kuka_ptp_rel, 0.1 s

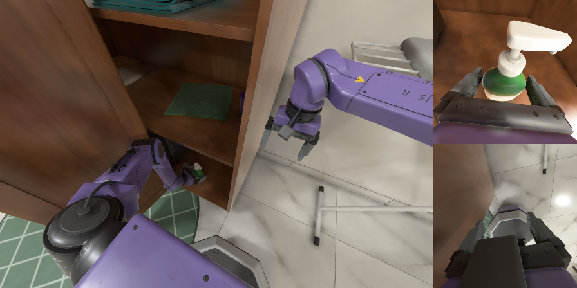R joints 126 16 75 90 91 105 -146, 458 0 672, 0 0 -100, 0 -100 0, 94. L joints 69 32 12 68 145 -63 20, 506 367 160, 81 -24 -54, -29 -96 0, 94. Torso joints 307. Camera 119 36 1019, 57 30 -76, 47 -88 0

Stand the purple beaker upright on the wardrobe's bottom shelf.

L: PTP_REL {A1 2.34, A2 2.44, A3 -1.02, A4 4.58, A5 -0.37, A6 -1.76, A7 -1.48}
